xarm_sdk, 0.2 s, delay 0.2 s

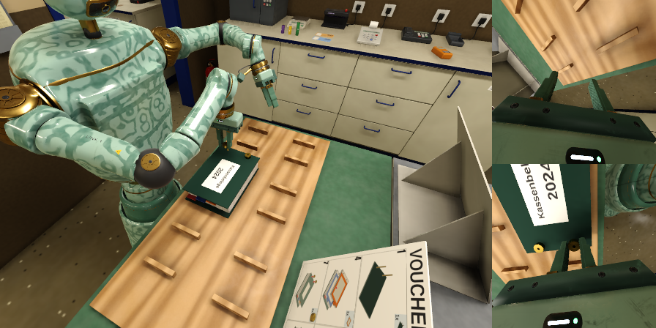R 392 97 105, 1 -1 -100, -100 -9 -1, 21. L 469 335 152, 52 -17 -84, -53 71 -47, 59. Base. Camera 702 -407 609, -29 63 -72, 90 43 2
right.set_servo_cartesian([392.2, 97.5, 104.5, -179.7, -0.4, -85.1])
right.set_gripper_position(160)
left.set_servo_cartesian([468.8, 334.9, 152.3, -150.9, 16.3, -134.5])
left.set_gripper_position(460)
base.move(0.0, 0.0, 0.0)

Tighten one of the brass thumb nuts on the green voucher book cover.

right.set_servo_cartesian([391.8, 101.8, 102.3, -179.7, -0.1, -85.0])
right.set_gripper_position(110)
left.set_servo_cartesian([468.9, 334.1, 152.1, -151.0, 16.3, -134.6])
base.move(0.0, -0.1, 0.0)
